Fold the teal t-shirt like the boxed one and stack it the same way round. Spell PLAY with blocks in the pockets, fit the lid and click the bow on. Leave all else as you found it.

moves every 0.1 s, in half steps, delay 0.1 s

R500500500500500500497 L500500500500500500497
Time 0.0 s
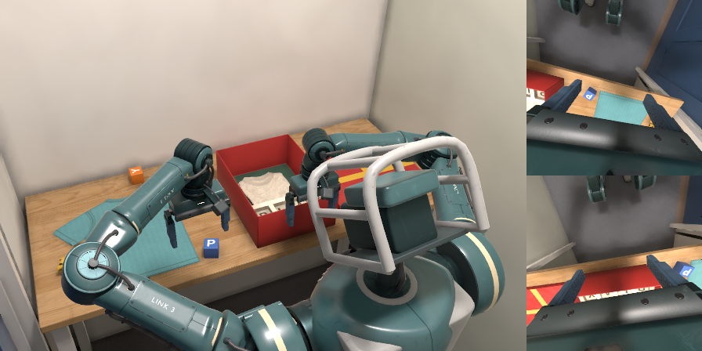C538 R533724490501600500411501455110e606679501 L467708455500600500411500455110e431663390

R501500507500502500500 L507502504500502500500
R504500516500508500494 L517506509500504500493
R506500527500514500500 L531510518500508500500
R509500538500520500492 L543514525500512500491
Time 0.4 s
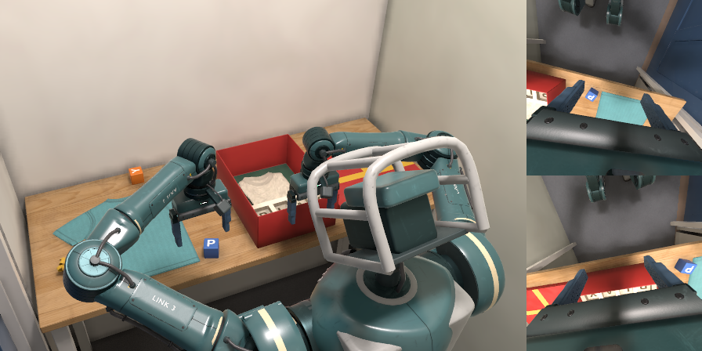C538 R533724492501600500409501459101e606680501 L470708456500600500410500457101e432663392

R511500553500526500500 L557518534500514500500
R514500564500532500491 L568522540500518500491e529488563
R515500568500536500500 L578526545500520500500e536488567
R516500570501536501492 L581526545500522500491
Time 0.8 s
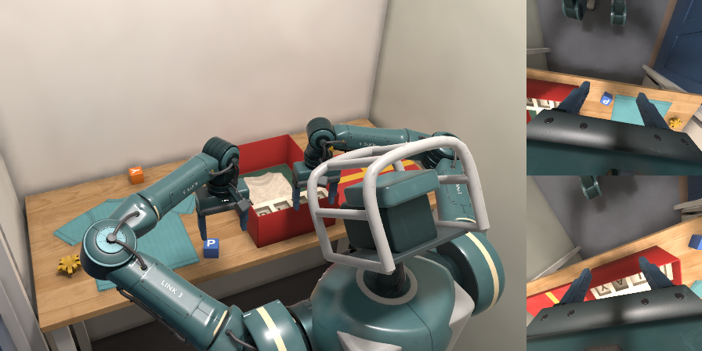C538 R535724501501600499403501474084e609680501 L480712462500600499406500466083e436662402

R515500571501536501500 L578526545500522500500
R515500571500536500491 L577524543501520499490
R515500571500536500500 L578526545501520499500
R515500571501536501491 L578526545501520499490e555502564
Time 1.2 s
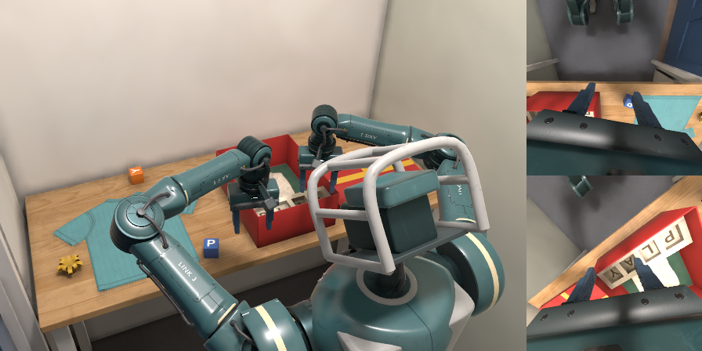C538 R539724518501600499400501504067e611681501 L498718473500600499402500482065e445661417

R515500571501536501500 L578526545500520500500
R515502568500536500493 L578524545500520500493
R514502564500532500500 L572524542501520499500
R512500560500530500496 L565522537501518499495
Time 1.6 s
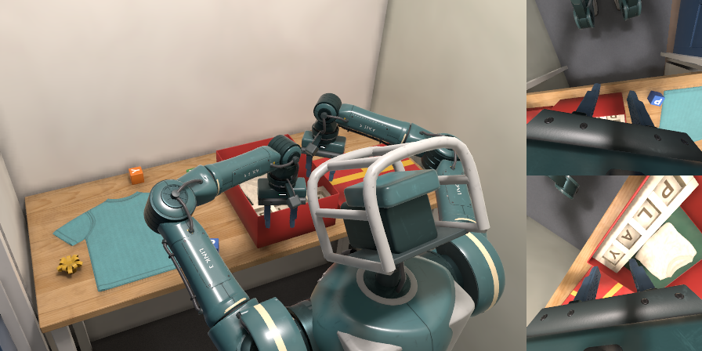C538 R543724532500600499404500529052e610681501 L515723482500600499400500497049e458663430

R510498548501526501500 L556518530503514500500
R509500541503520500500 L546514525501512501500
R506500533501516499500 L535512519500510500500
R504500524500512500500 L525510515
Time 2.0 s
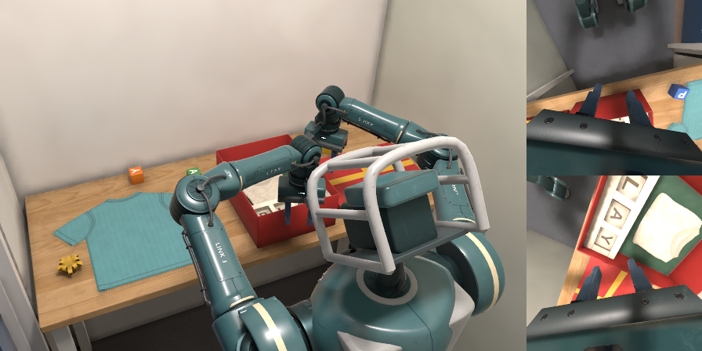C538 R545724542500600500411500545048e607682501 L526727488500600500400500507044e468666438

R502500514500508500500 L515506510501504499500
R503500506501504501497
R500500500500500500497
hold
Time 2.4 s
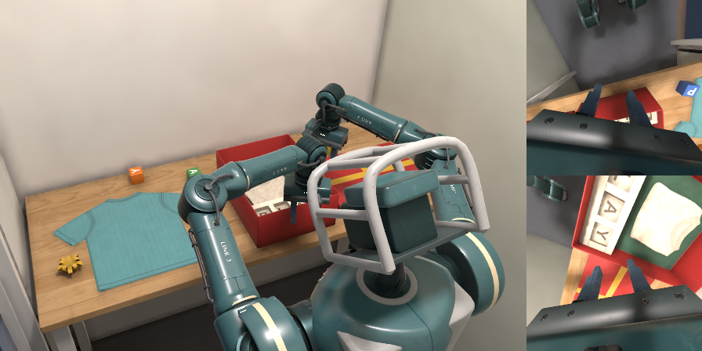C538 R546724545500600500413500550045e605682501 L529728489500600500400500510044e472668441

hold
hold
B500500501
B503500506
B507500515
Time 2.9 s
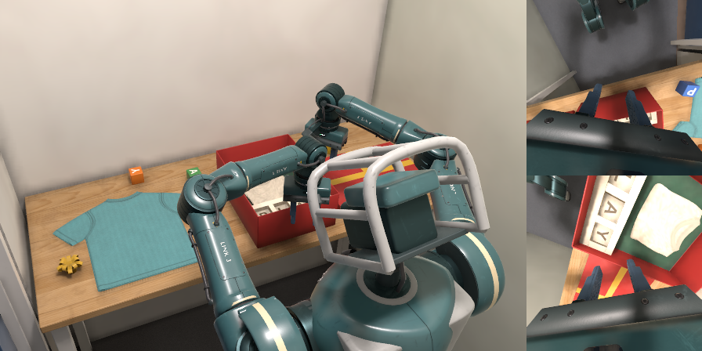C538 R545724545500600500413500549045e605682501 L529728489500600500400500510044e471668441

B513500526
B518501536
B522501546
B526502555
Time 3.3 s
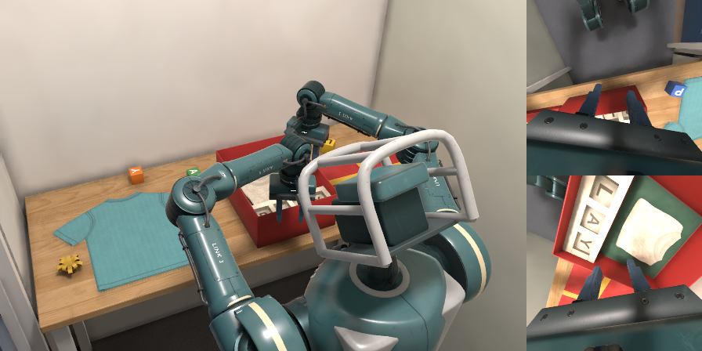C538 R530724548500600500409500542045e596682509 L518728492500600500400500501044e466668439

B530502563
B533502569
B536503575
B537503579
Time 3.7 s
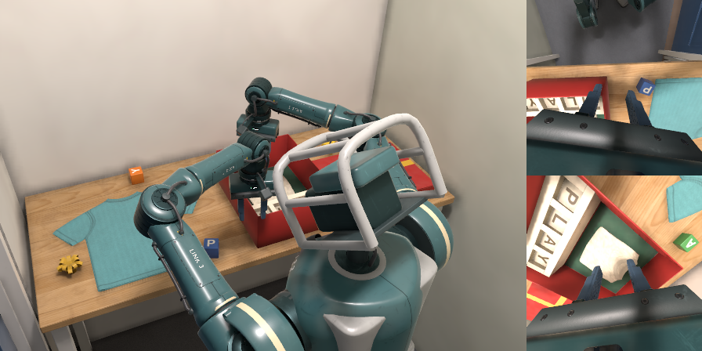C538 R494724551500600499403500524045e567682524 L492728493500600500401500483044e452668432

B539504583
B540503584
B540503583
B540503584
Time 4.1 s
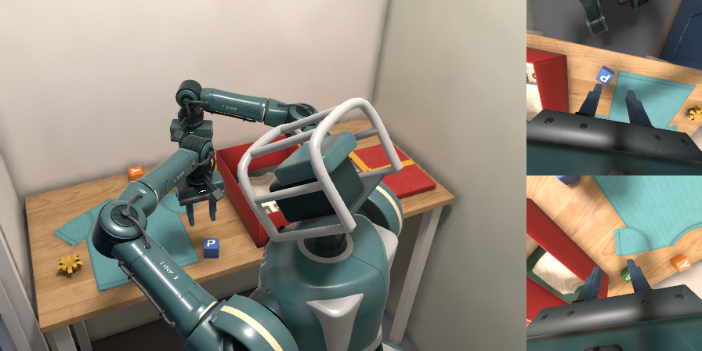C538 R448724545500600500400500501045e527682536 L460728489500600500408500460044e436668420

B538504580
R501498499501500501500 L501498499 B537503578
R500500500 B534503571
B531502565
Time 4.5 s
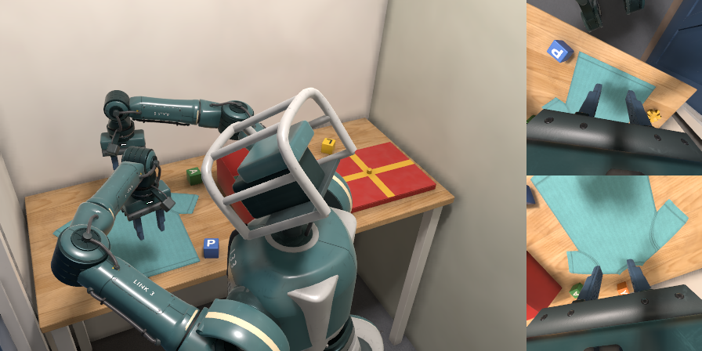C538 R406724529500600500403500478045e484682538 L431728477500600500420500440044e423668404

B527502558
B523501549
B519501540
B514500530
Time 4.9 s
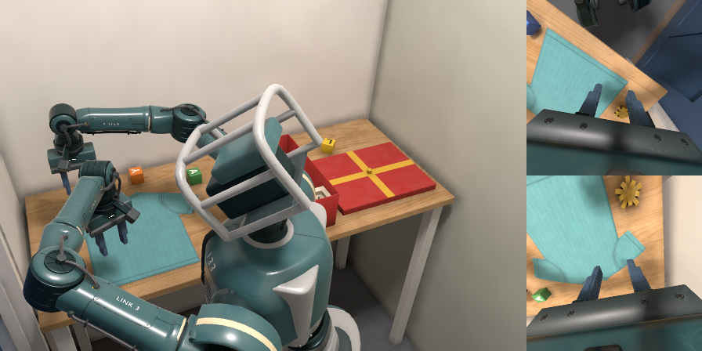C538 R382724514500600500407500464045e453682533 L414728466500600500430500429044e416668391

B509500520
B505500510
hold
hold
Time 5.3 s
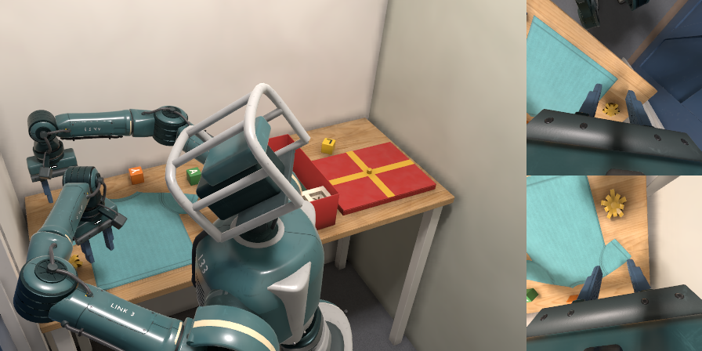C538 R372724507500600500409500458045e442682530 L408728461500600500434500425044e414668386

hold
hold
hold
R497510503 L497510503500498500497
R493522507 L496520507500496500500
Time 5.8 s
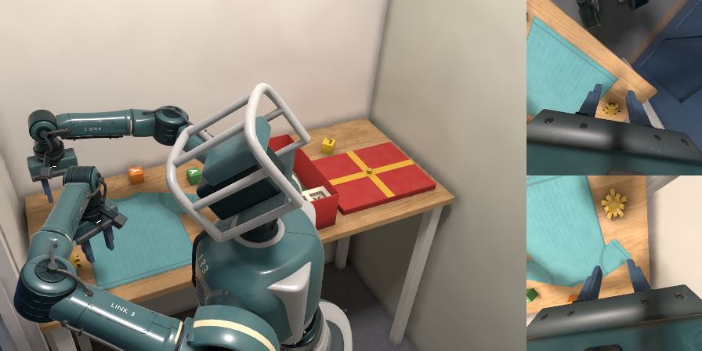C538 R372724507500600500409500458045e442682531 L408728461500600500434500425044e414668386

R488536514 L494532511500492500500
R485548517500502500496 L491542514500490500497
R481562521 L488556519500488500500
R475572523500502500496 L485566522500486500500
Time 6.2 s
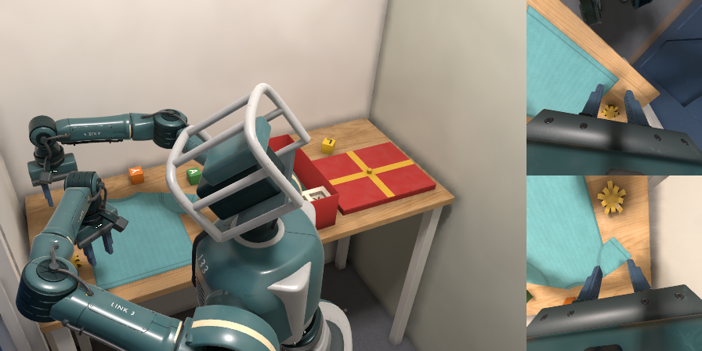C538 R370731509500600500409500458042e442685530 L406734463500600500438500421038e413671388

R474576525 L487568521500486500500
R477574522 L487566518500486500497
R483568516 L491562514500490500500
R490562512 L494558508500494500500
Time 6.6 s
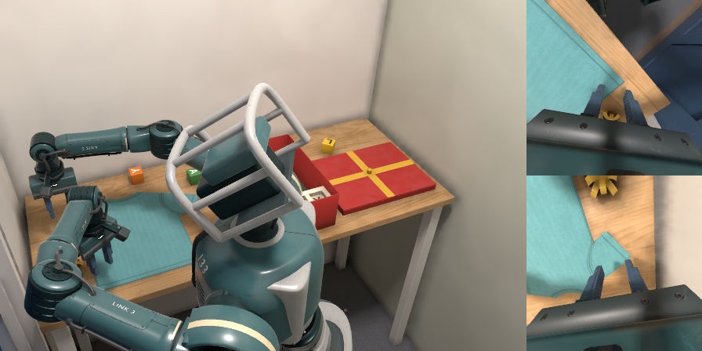C538 R365746514500600500409500459038e439692528 L404747467500600500446500416035e413679394

R494552505 L497548506
R497544503 L499538501
R500534500 L500530500
R500524500 L500520500
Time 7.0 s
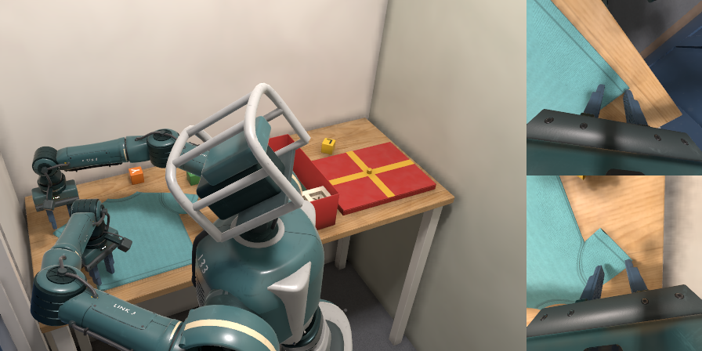C538 R364757516500600500409500459038e438697527 L403758468501600500448500414035e412685396

R500512500 L500510500
hold
L500500500
hold
hold
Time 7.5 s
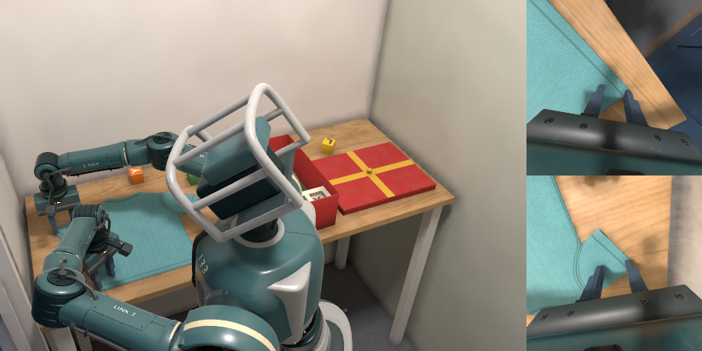C538 R364761516500600500409500459038e438699527 L403761468500600500448500414035e412686396

R500502500 L500502500
R501506501 L500506503
R501508501 L501508504
R503508500 L501508504
R501506499 L501506501
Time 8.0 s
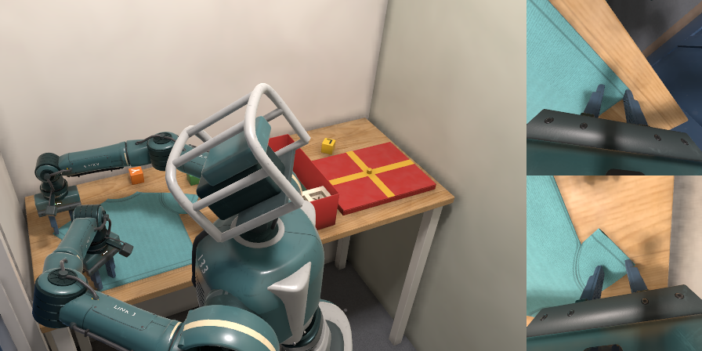C538 R364762516500600500409500459038e438699527 L403762469500600500448500414035e412687397

R500506500 L500506500
R500506500 L500508500
R500508500 L500508500
R500508500500500500497 L500508500
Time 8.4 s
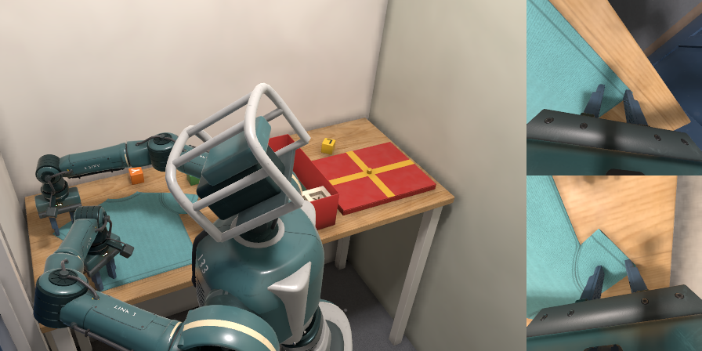C538 R364763516500600500409500459038e438700527 L403763469500600500448500414035e412687397

R500510500500500500496
hold
hold
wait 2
R500510500499500499503
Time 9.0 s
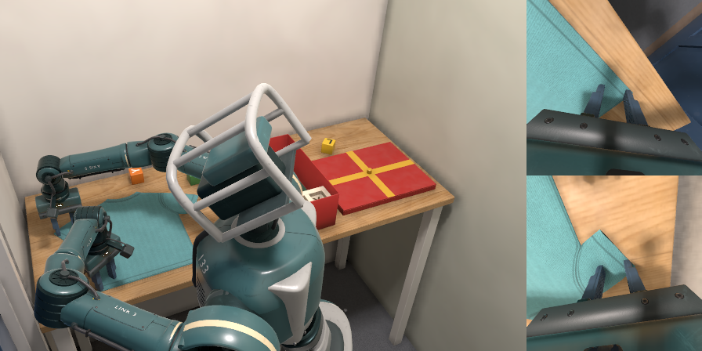C538 R364763516500600500409500459034e438700527 L403763469500600500448500414035e412688397

L500506500
R500508500
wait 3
R501508501500500500494 L500506500500500500495
R503510503 L501508501
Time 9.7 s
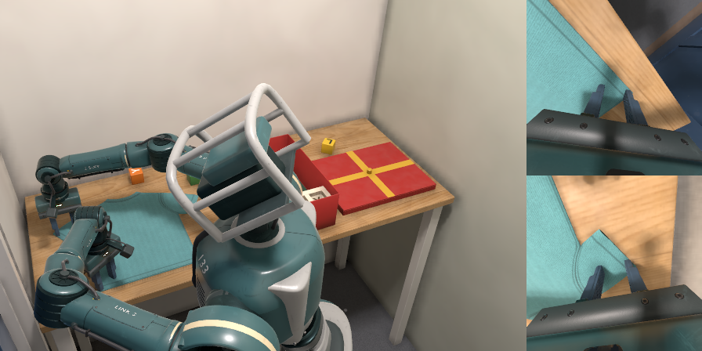C538 R364763516500600500409500459037e438700527 L403763469500600500448500414035e412688397

R504508504500500500494 L501508504500500500494
R506508503 L501506504
R506510503500500500495 L503506503500500500496
R506510503 L504508504
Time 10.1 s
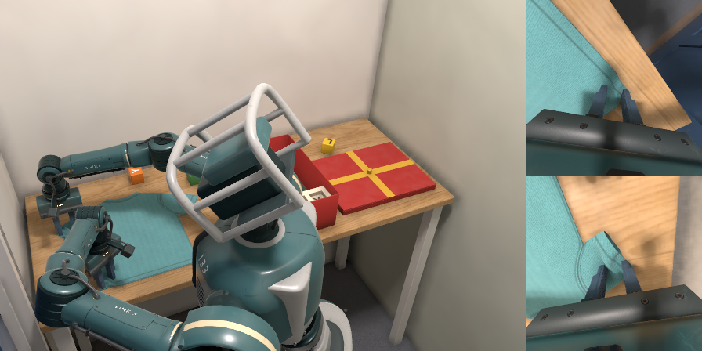C538 R365763516500600500409500459027e439700528 L403763470500600500448500414026e412688398

R505508506500500500495 L503508506500500500496
R507508504 L503506506
R507510504500500497496 L504506504499500499495
L504508504
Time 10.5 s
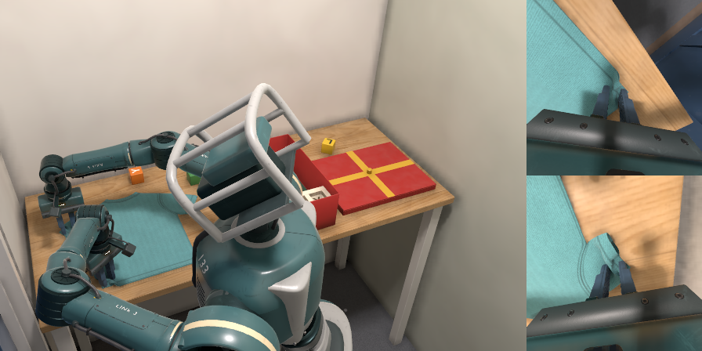C538 R366763516499600500409499459017e440700529 L404763470500600500448500414018e413688398

R507508504500500500493 L504508504500500500493
R508508506500500500493 L505506509500500500493
R510510507 L505508509
hold
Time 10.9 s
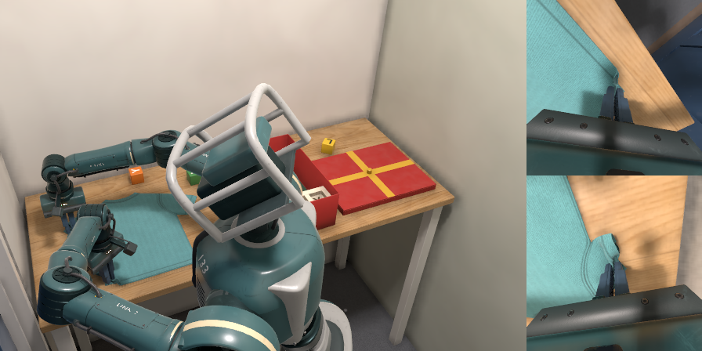C538 R367763517499600500409499459004e441700531 L404763471499600500448500414004e413688400

L503506503
hold
R503508503
L501508501
hold
R501510501
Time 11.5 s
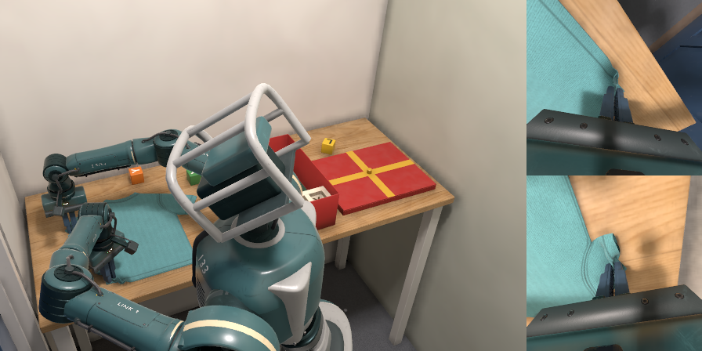C538 R368763517499600500409499459004e441700531 L405763472499600500448500414004e413688400

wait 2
R503504503 L501506501
R504498504499500501500 L503502503500504500500
R507488504498500504500 L503500503499506501500
R507476504497500506495 L504494502498508504500
R510466505497500506500 L504490502497510506500
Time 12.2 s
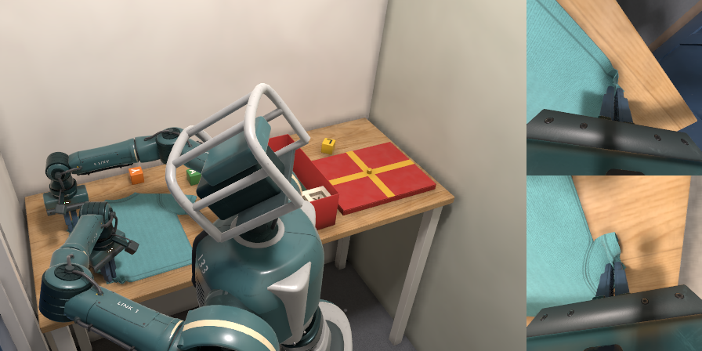C538 R369762518498600499409498459004e443700533 L405762472499600499446499416004e413688401

R515464507497500508500 L506486503497514506500
R520464509497500508500 L507486504497514506500
R522464512497500508500 L510486505497514506500
R524466511496500507500 L510488505497514506500
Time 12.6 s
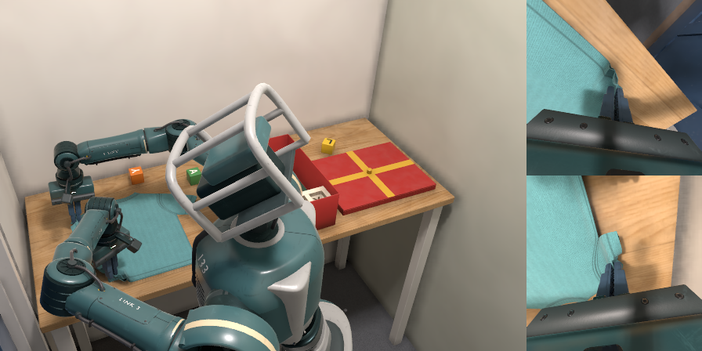C538 R372754519492600497409492459003e448697539 L406760473494600498439495421004e414685402

R528470512494500508500 L510488505496512507500
R532472514494500508500 L510488505496512507500
R534476515497500508500 L513490505496514504500
R534480515497500508500 L514492506496514504500
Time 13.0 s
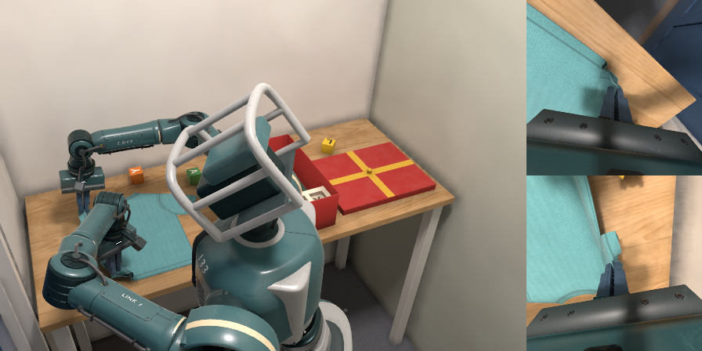C538 R377749522487599494410485459003e456695546 L408757474490599496433490426004e416683404

R535484517496500507500 L514492506496512504500
R536486518494500508500 L513494507494514505500
R538490517495500510500 L513496507494514505500
R539496518497500508500 L514498506496514507500
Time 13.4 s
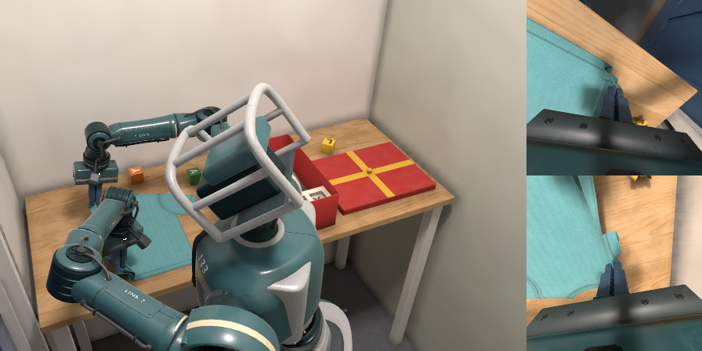C538 R385744525480598491411478460003e466694552 L411756475486599493425485435004e417681406

R539500518496500507500 L514498506497512506500
R538504517496500507500 L514500506496512504500
R535506517495500510500 L513500507494512503500
R529508514 L510502505496510504500
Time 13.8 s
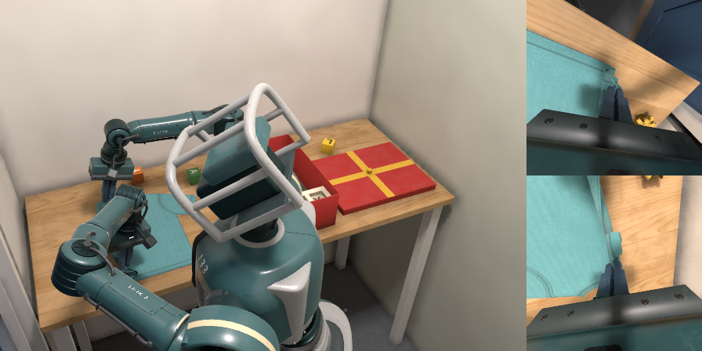C538 R393745529474596489413472460003e478695557 L414756476482598492421480443004e419680409

R521508510497500506500 L507502502497508503500
R510504505 L504502502
L501500501499502501500
R500500500 L500500500
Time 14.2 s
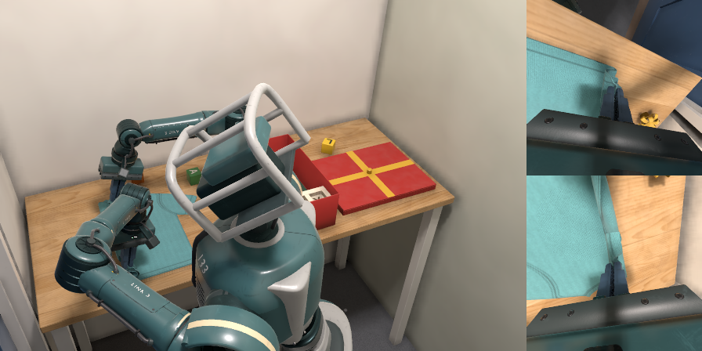C538 R397746530471595487414468461003e485696559 L416756477480597491418478447004e420680410

hold
hold
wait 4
R506500503499500501500 L501498499499502501500
R513502505498500504500 L503496500499506501500
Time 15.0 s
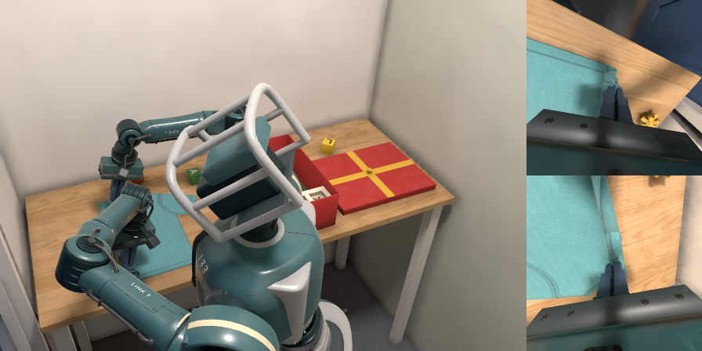C538 R397746530471595487414468461003e485696559 L415756477479597491418477447004e420680411

R520508509497500506500 L507498502497508503500
R524514511496502507500 L510502505496510504500
R525520512496500507500 L510506505493512504500
R525524512497500508500 L510508505493512504500
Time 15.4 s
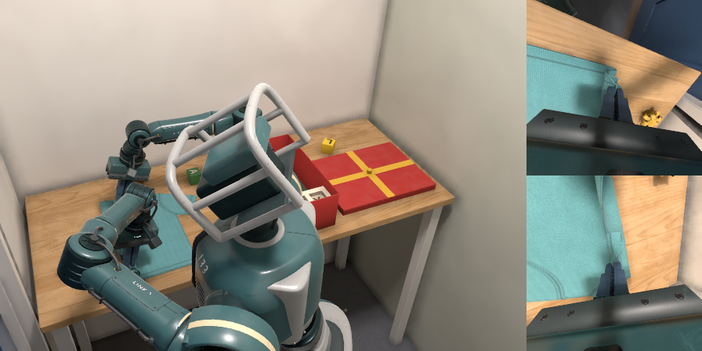C538 R401748532467593485415464462003e491697560 L417756477476597490416474453004e421679412

R522526512497500508500 L507508504496512504500
R520528509497500508500 L507510504496512504500
R517528509497500508500 L507510504494512503500
R515528507496500507500 L507510502493510504500
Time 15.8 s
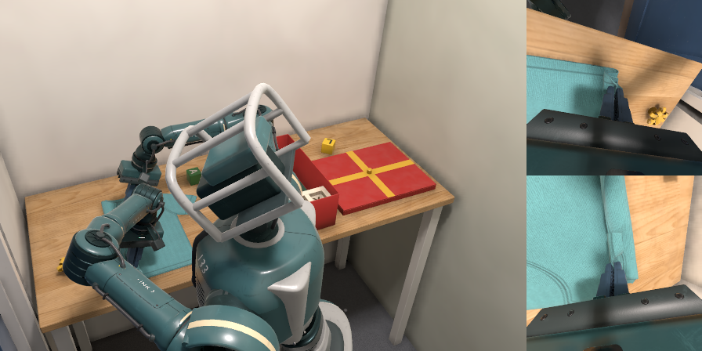C538 R406752534462591483417459463003e499698561 L418757478473596488413470460004e423680414

R511524506496500507500 L503508500496508504500e503510509
R508522503497500506500 L503506500496508504500e497520503
R504518502498500504500 L501506501496506501500
R501512501 L501504501497504500500
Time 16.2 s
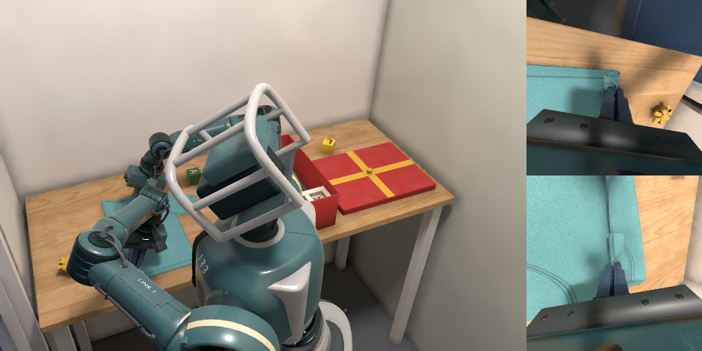C538 R408758535458589481419454464003e504698561 L419759478469594487411466468004e423682416

R501506501
L500500500500502500500
hold
hold
hold
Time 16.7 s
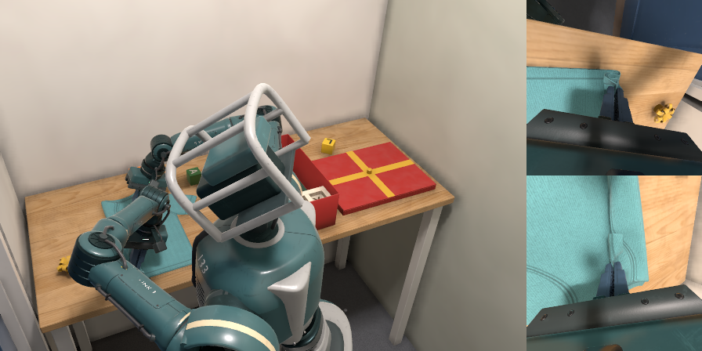C538 R409759535457588481419453464003e504698561 L419759479469594486411466470004e423683416

R501496501499500501513 L503500500500500500512e497510500
R504494502500500500523 L506498500500500500520e494516497
R508494503 L508498503503500494500e493510493
R510494505501500501516 L508496503505500490509e492504488
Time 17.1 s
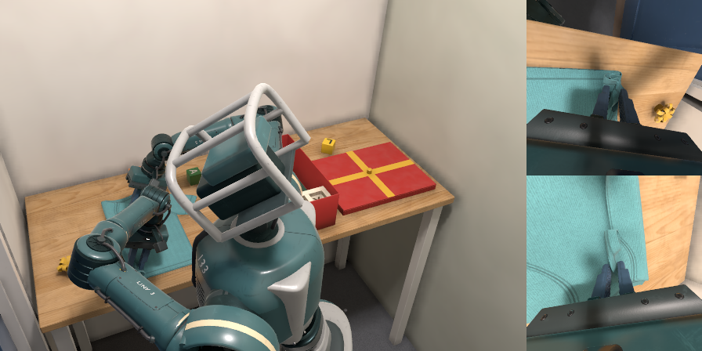C538 R409759536457588481419453464018e505698561 L420759479469594486411466470023e423685416

R513490507 L508492506506500489500
R515486507500500500500 L510488505505500487500
R517480506500500494500 L508484503506500489500
R520474506503500489500 L508482500505500490500
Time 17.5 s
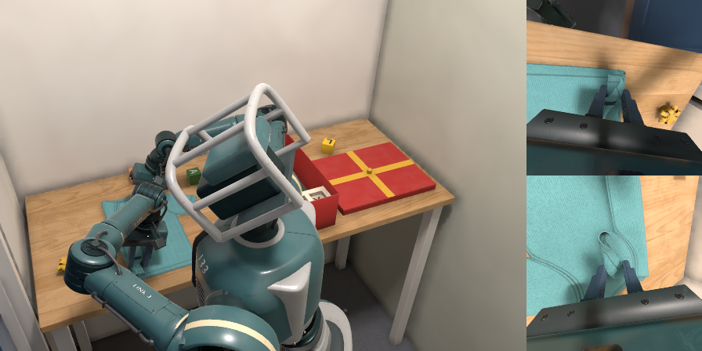C538 R412756537457588481420453464030e508697561 L422757480477597490408475469027e421685414

R527460508506500483500 L513474499503502489500
R535450511508502479500 L516464499505504487500
R542448512509502478500 L518460499506504486500
R548452515511500476500 L518462499506504486500
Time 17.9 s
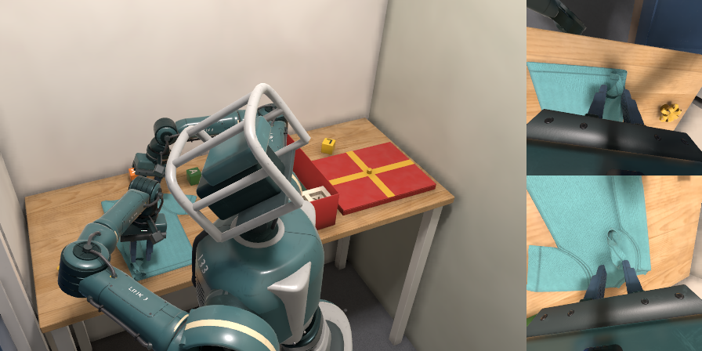C538 R418748539468594485414465463030e509696561 L425751480485599494406484470027e419684411

R553456518512500475500 L521464499505504487500
R555460520513500473500 L523464498505506487500
R552466520512500475500 L521466496505506490500
R546472517509500478500 L518472496503506492500
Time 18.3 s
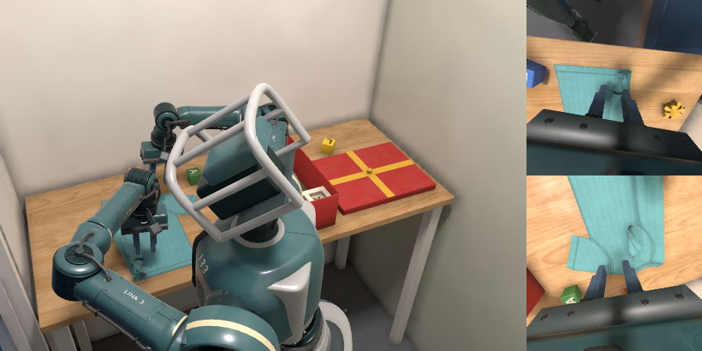C538 R428739542483598492410481461030e510696561 L429744479493600497404493472027e418682407

R539476515508500482500 L517478498503504494500
R531480512506500486500 L514482498503504494500
R522486509505500490500 L511486497
R517490506504500493500 L507490499500502497500
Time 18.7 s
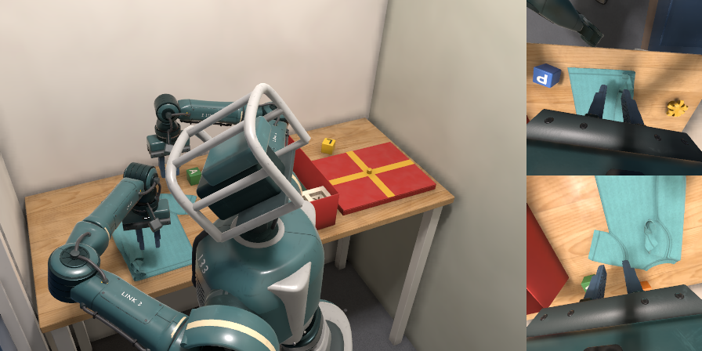C538 R437733545497600498408497460030e510695561 L432739478499600500403499476027e417680405

hold
R503498500
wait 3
R496500498 L500500497 B500500499
R493500496500498500500 L497500494500498500500 B499499497
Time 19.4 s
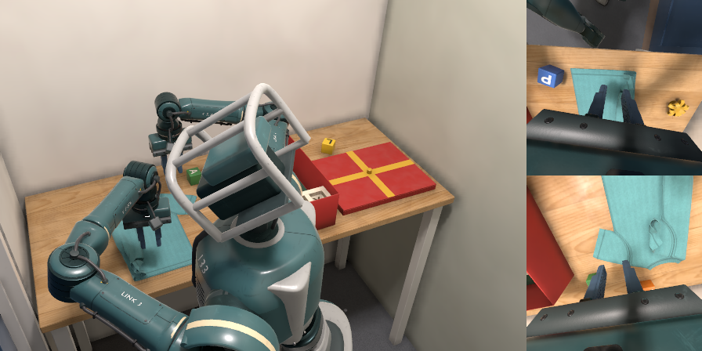C538 R438733546499600500408499460030e510695561 L433738478499600500403499476027e417680405

R489500491 L495500491 B499498494
R486500488500496500500 L492500488500496500500 B499498492
R481500485500496500500 L489500486500496500500 B500497490
R476500481500494500500 L486500480500496500500 B499497488
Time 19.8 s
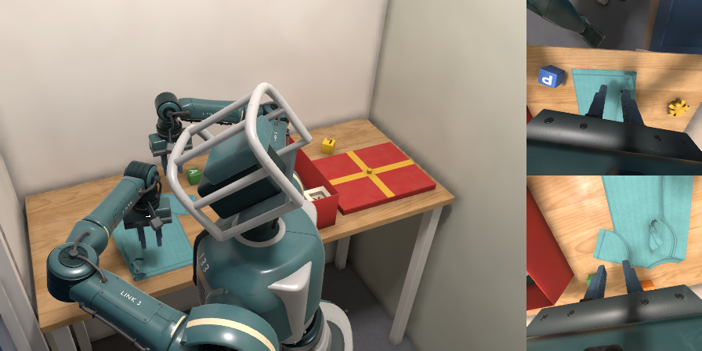C538 R438732546499600500408499460030e510695562 L433738478499600500403499477027e416680405

R472500479500494500500 L486500477500494500500 B499496486
R470500477500494500500 L485500476500494500500 B498496484
R467500474500494500500e460496499 L484500474500494500500 B498495482
R464500471500492500500e458494499 L481500471500492500500 B498495480
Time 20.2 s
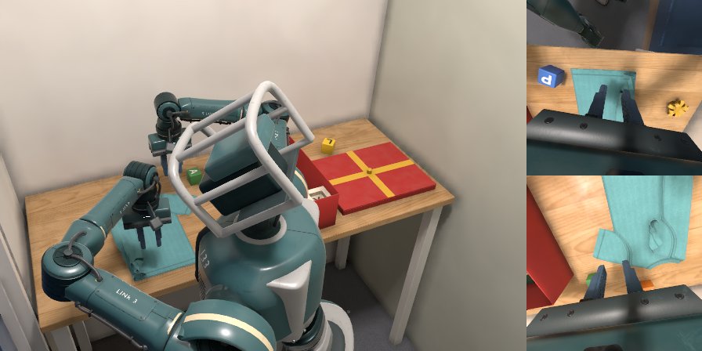C538 R438732546499600500408499460030e509695563 L433738478499600500403499476027e414680406

R461500468500492500500e453492497 L480500467500490500500 B498494479
R460500466500492500500e449492496 L478500465500492500500 B498494478
R457500466500492500500 L478500465500492500500 B498494477
R456500465500490500500 L478500463500490500500 B498494476
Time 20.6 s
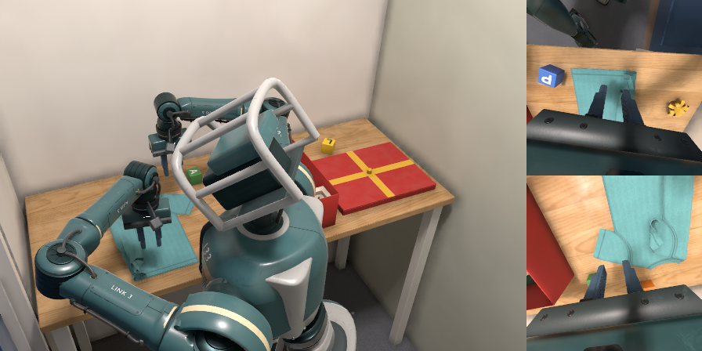C538 R438733546500600500408500460030e509694565 L433738478499600500403499476027e411679407

R454500463500490500500 L477500461499490499500 B498494476
R453500462499490501500 L476500463499490499500 B498493475
R453500462499490501500 L476500463500490500500 B498493475
R454500463500490500500 L477500464500490500500 B498493475
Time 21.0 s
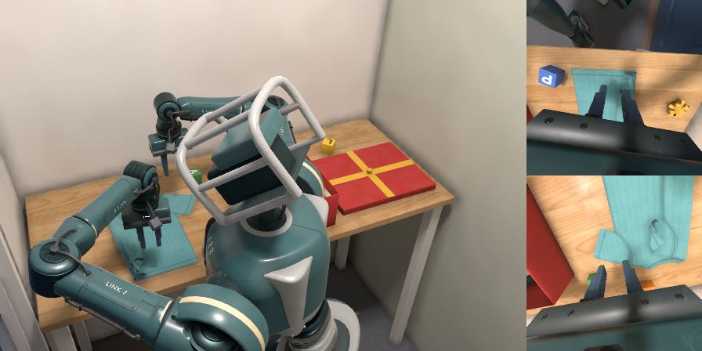C538 R438733546500600500408500460030e509693567 L433738478500600500403500477027e408679408

R456500462500490500500 L477500461500490500500 B498494476
R456500465500492500500 L478500463500492500500 B498494476
R457500466500492500500 L478500465500492500500 B498494477
R458500468500492500500 L480500467499492501500 B498494478
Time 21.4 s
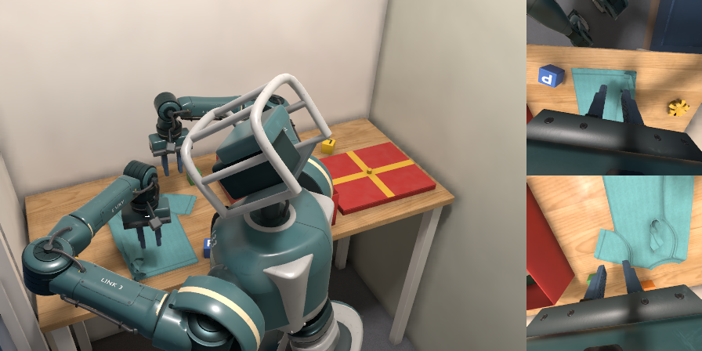C538 R438733546500600500408500460030e509693567 L433738478500600501403500477027e405679409

R461500468500492500500 L480500467499492501500e494492467 B498494479
R464498471501492501500 L481500471500492500500 B498494480
R467498474501492501500 L482500473500492500500 B498495482
R470500477500494500500 L485500476500494500500 B498496484
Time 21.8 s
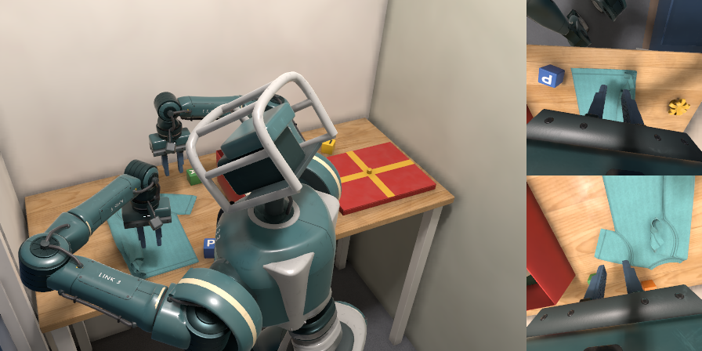C538 R439733546500600500408500461030e509692567 L433738479499600500403499477027e403679410

R474500478500494500500 L486500477500494500500 B499496485
R476500481 L488500481 B499496487
R481500485499496501500 L491500484500496500500 B499497489
R483500488 L490500487500496500500 B499498492
